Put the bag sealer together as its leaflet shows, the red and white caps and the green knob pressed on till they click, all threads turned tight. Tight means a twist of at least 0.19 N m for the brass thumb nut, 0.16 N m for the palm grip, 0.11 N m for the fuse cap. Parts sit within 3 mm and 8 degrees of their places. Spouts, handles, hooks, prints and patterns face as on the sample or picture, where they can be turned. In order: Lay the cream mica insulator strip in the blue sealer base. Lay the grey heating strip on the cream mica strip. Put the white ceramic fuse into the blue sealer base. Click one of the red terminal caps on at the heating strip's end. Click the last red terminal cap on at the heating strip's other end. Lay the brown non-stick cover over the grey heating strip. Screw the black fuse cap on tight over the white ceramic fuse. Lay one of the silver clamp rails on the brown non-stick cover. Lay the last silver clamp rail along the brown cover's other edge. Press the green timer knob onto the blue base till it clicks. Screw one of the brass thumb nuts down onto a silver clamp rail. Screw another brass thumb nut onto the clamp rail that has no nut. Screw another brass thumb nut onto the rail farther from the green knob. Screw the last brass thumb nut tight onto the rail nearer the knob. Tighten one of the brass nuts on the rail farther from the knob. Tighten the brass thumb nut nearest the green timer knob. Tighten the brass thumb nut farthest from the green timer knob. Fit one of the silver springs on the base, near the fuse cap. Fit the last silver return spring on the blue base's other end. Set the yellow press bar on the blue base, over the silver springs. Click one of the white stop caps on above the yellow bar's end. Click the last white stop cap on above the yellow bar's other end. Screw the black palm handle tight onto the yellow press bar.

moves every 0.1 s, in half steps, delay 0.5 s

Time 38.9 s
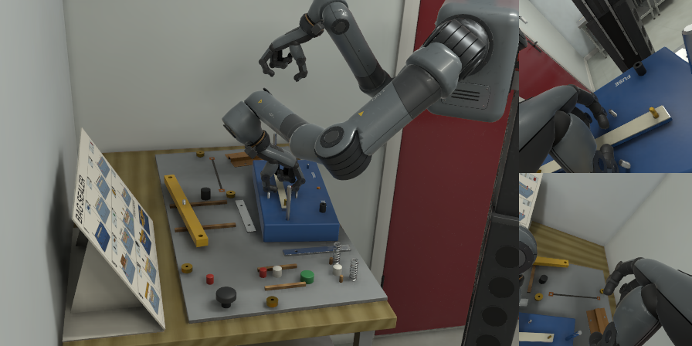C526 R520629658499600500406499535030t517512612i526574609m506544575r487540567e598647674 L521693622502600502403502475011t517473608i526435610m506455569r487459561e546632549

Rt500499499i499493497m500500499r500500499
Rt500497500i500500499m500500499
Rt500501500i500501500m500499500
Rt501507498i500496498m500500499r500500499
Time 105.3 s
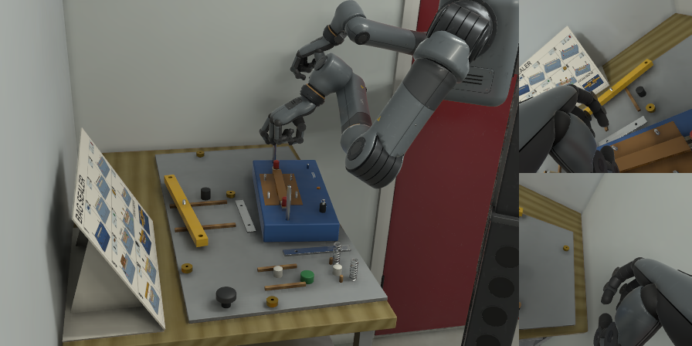C526 R542650717500600499406500535004t517532608i525561609m506544575r487540566e651625727 L520665629498600502596501529014t517475607i526433609m506457575r487460566e561636548

B500500524
R499500497 L499500497 B500500542
B500500555
R496498494 L498500495 B500500564
L500500496 B500500567
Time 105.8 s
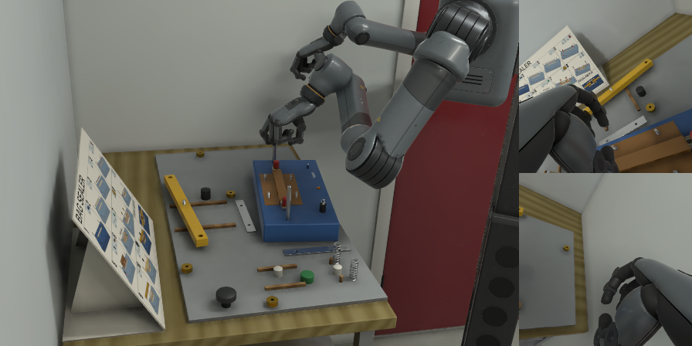C526 R542650717500600499406500535004t517532608i525561609m506544575r487540566e651625727 L520665629498600502596501529014t517475607i526433609m506457575r487460566e561636548

B500500567
L502498501499498502500 B500500561
B500500552
L499500502500500500500 B500500538
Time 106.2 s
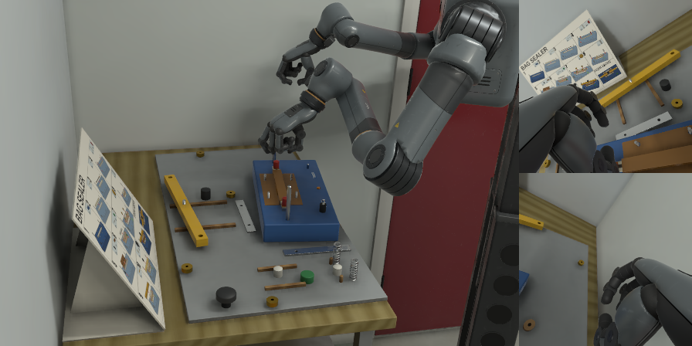C526 R526650700500600499402500520004t517532608i525561609m506544575r487540566e633625727 L519665610498600501590501544014t517475607i526433609m506457575r487460566e573636536

R501500503 L499500502 B500500522
hold
R502500505 L500498504
hold
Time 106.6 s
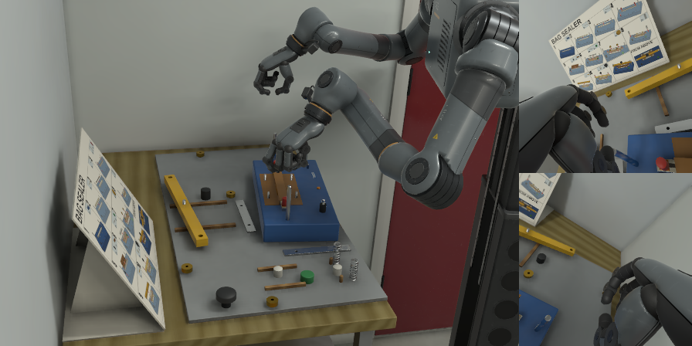C526 R513650680500600499400500503004t517532608i525561609m506544575r487540566e615625725 L521665590497600501581502559014t517475607i526433609m506457575r487460566e585636528

hold
hold
L501502498
hold
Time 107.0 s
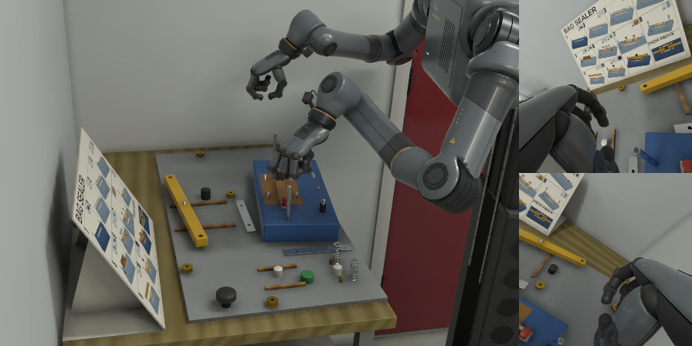C526 R510650672500600499400500497004t517532608i525561609m506544575r487540566e607625723 L523665583497600501577502563014t517475607i526433609m506457575r487460566e592636524

hold
hold
Ri500501501
Rt500495506i500508509m500501508
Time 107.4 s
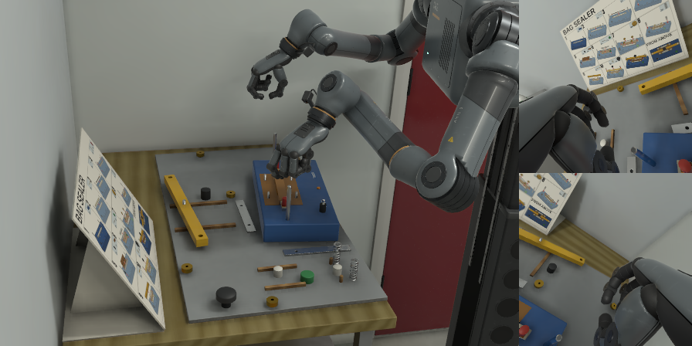C526 R510650673500600499400500497004t517532608i525561609m506544575r487540566e608625724 L523665584497600501578502563014t517475607i526433609m506457575r487460566e591636524

Rt499480514i502524516m500509528
Rt499464515i503534515m500535546
Rt500464509i503535505m500557540
Rt501473500i502520499m500548522
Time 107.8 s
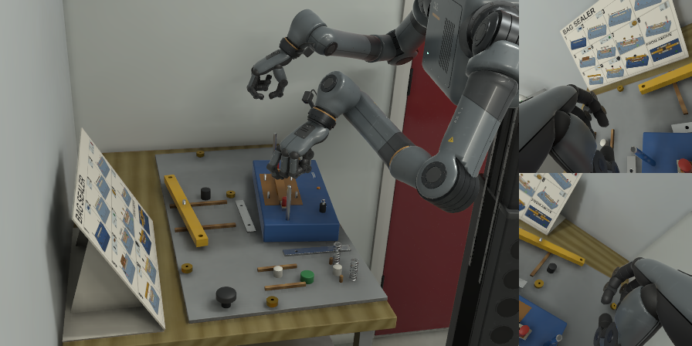C526 R510650673500600499400500497004t517532608i525561609m506544575r487540566e608625724 L523665584497600501578502563014t517475607i526433609m506457575r487460566e591636524

Ri501511497m500531503
Rm500514500
Rt500499500m500508500
hold
